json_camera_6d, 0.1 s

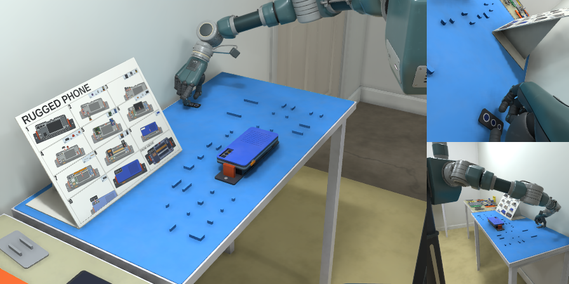R -70 -125 1788, -12 84 53, -48 42 -77, 16, tips 17 25 106, 17 69 108, 6 44 74, -10 40 66, -22 39 60. Base. Camera 799, -3 -86 -50
{"arm": {"position": [-0.070, -0.125, 1.788], "rotation": [0.871, 0.346, -0.349, -0.477, 0.425, -0.770], "gripper": 0.016, "thumb": [0.017, 0.025, 0.106], "index": [0.017, 0.069, 0.108], "middle": [0.006, 0.044, 0.074], "ring": [-0.010, 0.040, 0.066], "little": [-0.022, 0.039, 0.060]}, "base": [0.000, 0.000, 0.000]}

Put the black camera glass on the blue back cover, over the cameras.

{"arm": {"position": [-0.069, -0.118, 1.792], "rotation": [0.867, 0.358, -0.347, -0.484, 0.433, -0.761], "gripper": 0.016, "thumb": [0.017, 0.025, 0.106], "index": [0.017, 0.069, 0.107], "middle": [0.006, 0.043, 0.074], "ring": [-0.010, 0.040, 0.066], "little": [-0.021, 0.040, 0.059]}, "base": [0.000, 0.000, 0.000]}
